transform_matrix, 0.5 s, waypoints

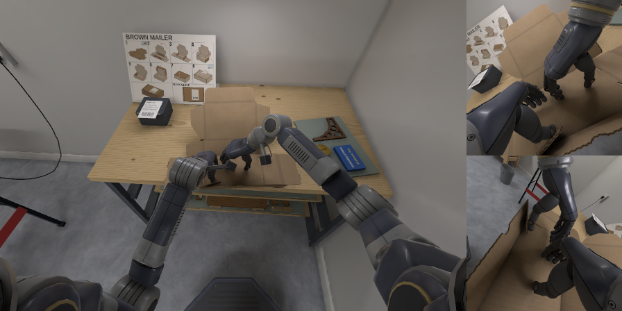R 525 -13 867, 1 0 -100, 10 99 0, 53, tips 15 13 125, 21 81 125, 4 81 125, -12 82 122, -27 84 109. L 493 66 881, 8 -17 -98, -100 -5 -7, 51, tips 15 -15 124, 21 -81 125, 4 -81 125, -12 -82 122, -28 -84 109. Base. Head 0 52. Camera 104 0 1473, 62 0 -79, 0 -100 0
right matrix: -0.995 0.101 0.007 0.525 0.101 0.995 -0.001 -0.013 -0.007 0.000 -1.000 0.867; gripper: 0.053; thumb: 0.015 0.013 0.125; index: 0.021 0.081 0.125; middle: 0.004 0.081 0.125; ring: -0.012 0.082 0.122; little: -0.027 0.084 0.109
left matrix: 0.042 -0.996 0.081 0.493 -0.984 -0.055 -0.169 0.066 0.172 -0.073 -0.982 0.881; gripper: 0.051; thumb: 0.015 -0.015 0.124; index: 0.021 -0.081 0.125; middle: 0.004 -0.081 0.125; ring: -0.012 -0.082 0.122; little: -0.028 -0.084 0.109
base: 0.000 0.000 0.000
head: 0.000 0.906

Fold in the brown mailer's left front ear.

right matrix: -0.995 0.098 0.002 0.524 0.098 0.995 0.001 -0.015 -0.002 0.001 -1.000 0.850; thumb: 0.011 0.015 0.124; index: 0.021 0.084 0.126; ring: -0.012 0.081 0.122
left matrix: 0.037 -0.997 0.060 0.496 -0.989 -0.045 -0.140 0.071 0.142 -0.054 -0.988 0.892; gripper: 0.054; thumb: 0.016 -0.011 0.125
